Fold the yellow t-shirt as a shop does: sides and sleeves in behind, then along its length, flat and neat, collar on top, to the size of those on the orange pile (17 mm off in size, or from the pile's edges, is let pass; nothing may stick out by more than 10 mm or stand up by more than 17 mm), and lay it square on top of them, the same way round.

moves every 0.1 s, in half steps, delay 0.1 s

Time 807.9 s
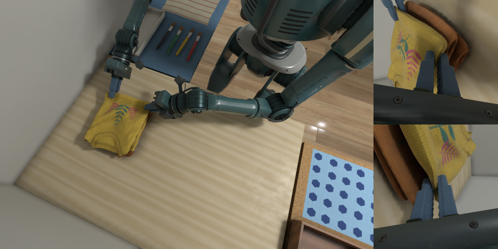C567 R433658341473547416486412455008e473617457 L468657329419557516556582489006e584648328

R499498507 L497498506
R500500508 L497498506
R500500508 L497500506
R500498508 L497502506
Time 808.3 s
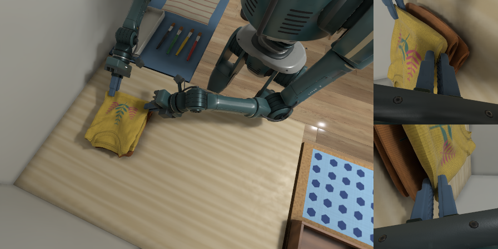C567 R433658342473547416486412455008e472615458 L467657330420557517556582489006e583648328

R500500508 L497502506
R501500510 L497500506
R503500508 L499500504e499498493
R501500507 L499500504e500496486
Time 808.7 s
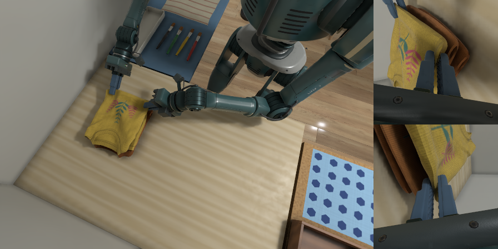C567 R433658344473547416486412455008e473614459 L467657331420557516556582489006e582648329

R500500506 L499500504e500496483
Le500496486
hold
hold
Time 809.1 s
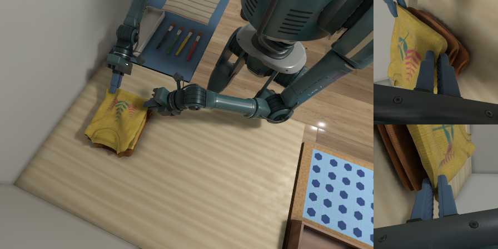C567 R434658345473547416486412455008e473613460 L466657332420557516556582489006e583647326

hold
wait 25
R500500500500500500505 L500500500499502499505
R499498499499500499511 L497500500497502500511
R499494499 L496498501
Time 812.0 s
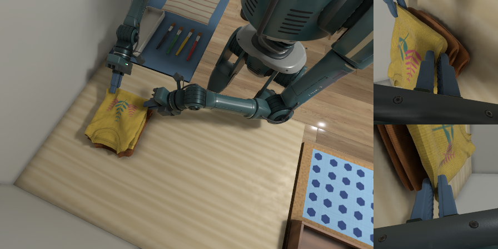C567 R434658345473547416486412455008e473613460 L466657332420557517556582489006e583647325

R497492497500500500507 L496498501500500500507
R499492496 L496496501
R499494496500500500507 L494496500500500500508
R499492496 L494494500
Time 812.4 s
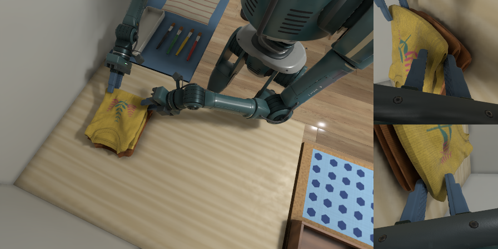C567 R433656345474547416486412455026e472613460 L466657332420558517556582488024e582646325

R499492496500500500504 L496494501500500500506
R500494497 L496494501
R500496497 L496494501
R500496500 L500496500
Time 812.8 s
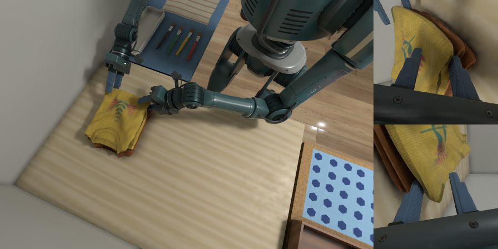C567 R433655344474547416486412455037e472612460 L465655332420558517556582488038e581646325

R501498504 L506498497
R503500508 L510500496
R504500510500500500503 L513502496
R506500511 L514502497
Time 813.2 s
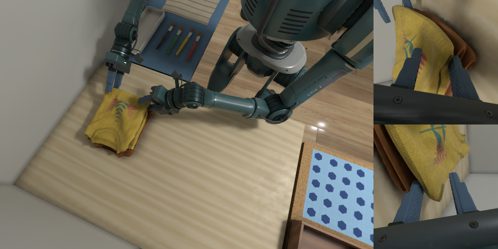C567 R433654345474547416486412455037e472612460 L465655332420558517556582488038e581646325

R507500513 L516500496
R506500514 L518500496
R506500514 L520500494
R507500516 L520500494
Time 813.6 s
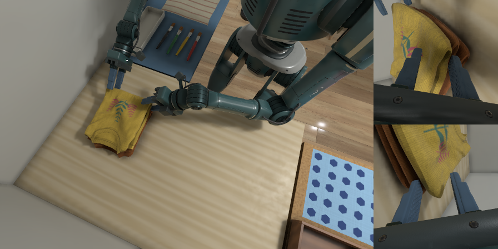C567 R434654347473547416486412455040e473610463 L469655331420558516556582487038e584647324

R507500516 L521500493
R506500517 L523500494
R507500516 L520500494
R504500510 L514500497
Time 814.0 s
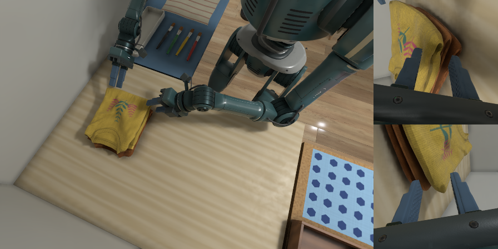C567 R436654351473547416486412455040e473607466 L473655330420558517556582488038e588649323

R503500506 L508500497
R500500503
hold
hold
